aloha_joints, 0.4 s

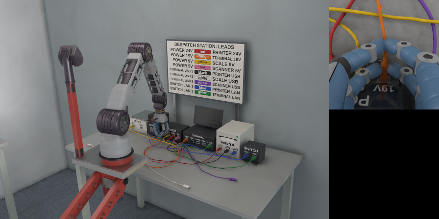R joints -8 41 111 0 29 -82, 780 71 849, -2 0 -100, 1 100 0, 0, tips 19 -5 147, 18 6 147, -18 11 146, -18 -10 145. Torso joints 441. Base. Camera -838 -1025 1661, 80 52 -31, 54 -84 -4
[-0.139, 0.720, 1.933, -0.003, 0.505, -1.424, 0.00, 0.019, -0.005, 0.147, 0.018, 0.006, 0.147, -0.018, 0.011, 0.146, -0.018, -0.010, 0.145, 0.441, 0.000, 0.000, 0.000]

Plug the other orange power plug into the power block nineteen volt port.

[-0.138, 0.715, 1.939, -0.004, 0.495, -1.422, 0.12, 0.019, -0.017, 0.146, 0.018, 0.016, 0.147, -0.018, 0.016, 0.147, -0.018, -0.016, 0.147, 0.441, 0.000, 0.000, 0.000]
